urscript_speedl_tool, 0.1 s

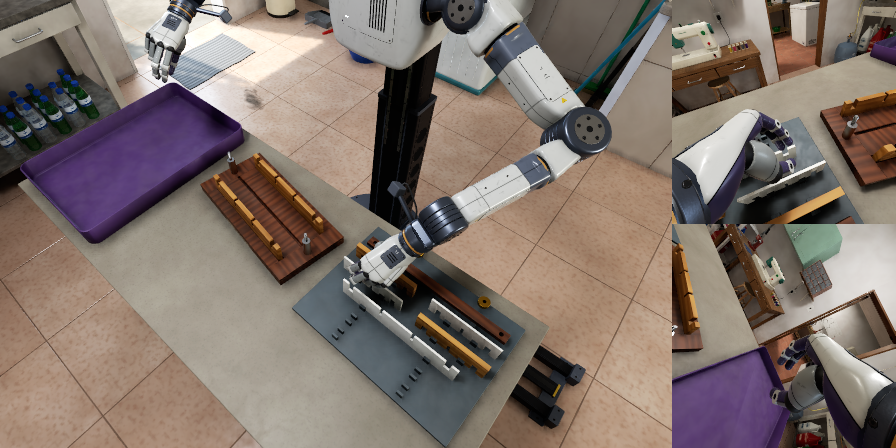R -442 618 944, -41 88 -24, -12 -31 -94, 37, tips 15 21 124, 24 72 125, 6 73 125, -10 40 66, -21 39 60. L 47 787 467, -33 88 33, 71 0 70, 19, tips 15 -30 124, 24 -63 126, 6 -64 126, -10 -40 66, -22 -39 60. Base. Camera 905, -1 80 60, 100 1 0

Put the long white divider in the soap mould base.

speedl(in_tool([0.000, 0.000, 0.000, 0.00, 0.00, 0.00]), a=5) # right
rq_move(156) # right
set_thumb([0.000, 0.000, 0.000]) # right
set_index([0.000, 0.000, 0.000]) # right
set_middle([0.000, 0.000, 0.000]) # right
set_ring([0.000, 0.000, 0.000]) # right
set_little([0.000, 0.000, 0.000]) # right
speedl(in_tool([-0.213, -0.037, -0.092, 0.03, 0.01, -0.07]), a=5) # left
rq_move(203) # left
set_thumb([0.000, 0.000, 0.000]) # left
set_index([0.000, 0.000, 0.000]) # left
set_middle([0.000, 0.000, 0.000]) # left
set_ring([0.000, 0.000, 0.000]) # left
set_little([0.000, 0.000, 0.000]) # left
set_base([0.000, 0.000, 0.00])
